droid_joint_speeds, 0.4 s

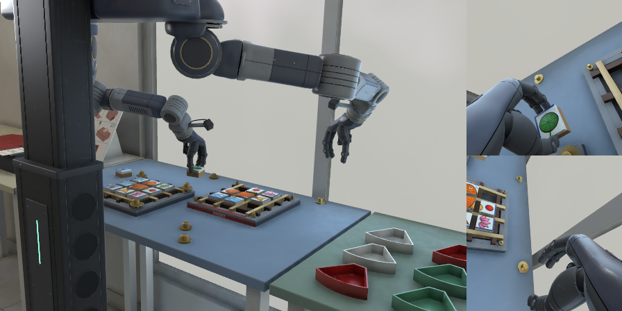R joints 48 81 -95 50 121 -64 -70, 605 -310 173, 0 0 -100, 49 87 0, 50, tips 15 14 125, 24 78 125, 7 79 126, -10 40 66, -21 39 60. L joints 40 58 -107 105 14 -83 89, 466 120 91, 3 4 -100, -97 -23 -4, 41, tips 15 -19 124, 23 -75 125, 6 -75 125, -10 -43 56, -22 -42 51. Torso joints 651. Base. Camera -691 -883 491, 78 58 -23, 60 -80 2

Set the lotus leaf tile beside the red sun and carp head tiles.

[0.00, 0.00, 0.00, 0.00, 0.00, 0.00, 0.00, 0.48, 0.000, 0.000, 0.000, 0.000, 0.000, 0.000, 0.000, 0.000, 0.000, 0.000, 0.000, 0.000, 0.000, 0.000, 0.000, -0.91, 0.05, 0.34, -0.63, 0.06, 0.10, -0.15, 0.73, 0.000, 0.000, 0.000, 0.000, 0.000, 0.000, 0.000, 0.000, 0.000, 0.000, 0.000, 0.000, 0.000, 0.000, 0.000, 0.003, 0.000, 0.000, 0.000]
